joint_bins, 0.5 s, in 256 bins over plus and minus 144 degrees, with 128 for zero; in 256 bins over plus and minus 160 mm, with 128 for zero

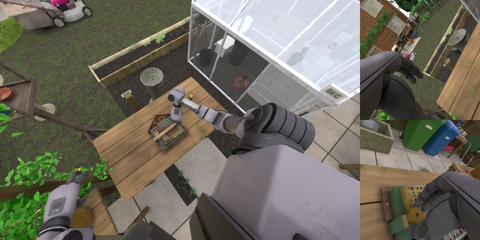R joints 6 21 85 55 -106 -111, 357 -325 118, 2 0 -100, -41 91 0, 32, tips 15 23 124, 23 70 125, 5 70 126, -11 40 66, -27 38 59. L joints 11 5 135 31 -96 -34, 480 201 422, 34 -1 -94, -63 74 -24, 72, tips 15 -4 124, 24 -90 126, 5 -90 125, -11 -40 66, -27 -38 59. Torso joints 667. Base. Head -60 69. Camera 188 -48 954, 18 -31 -93, -87 -50 0

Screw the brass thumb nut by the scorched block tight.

127 128 128 129 130 130 26 128 131 127 128 126 128 128 125 128 128 128 128 128 128 128 128 128 128 128 128 128 190 128 128 128 128 128 128 128 128 128 128 128 128 128 128 128 128 128 128 128 128 128
